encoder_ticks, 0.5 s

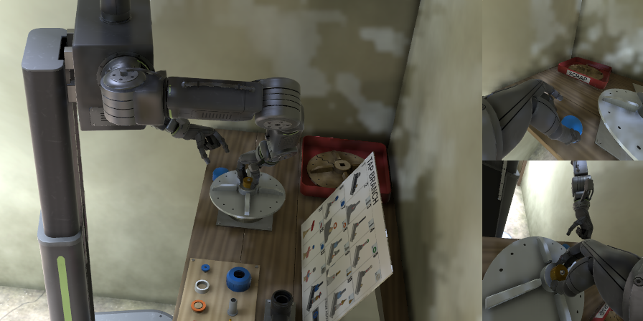R joints 93 10 -141 93 -18 24 79, 379 13 103, 0 0 -100, -49 87 0, 24, tips 12 19 104, 20 56 105, 5 56 105, -8 34 55, -18 33 50. L joints -43 28 -15 123 -38 -27 117, 314 178 74, 47 -57 -67, -77 -63 0, 43, tips 13 -1 105, 13 -77 106, 5 -36 62, -9 -34 55, -18 -33 50. Torso joints 899. Base. Camera 93 -1470 1279, 14 79 -59, 99 -13 6
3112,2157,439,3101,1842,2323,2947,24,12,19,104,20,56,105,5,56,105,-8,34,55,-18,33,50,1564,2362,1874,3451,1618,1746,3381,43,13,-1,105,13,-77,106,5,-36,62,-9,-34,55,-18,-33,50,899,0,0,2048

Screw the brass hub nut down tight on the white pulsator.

3066,2220,474,3352,2164,1590,3196,8,14,30,101,19,49,104,5,50,103,-8,34,51,-17,33,46,1565,2360,1874,3447,1617,1748,3382,43,13,-1,105,13,-77,106,5,-36,62,-9,-34,54,-18,-33,50,900,0,0,2048
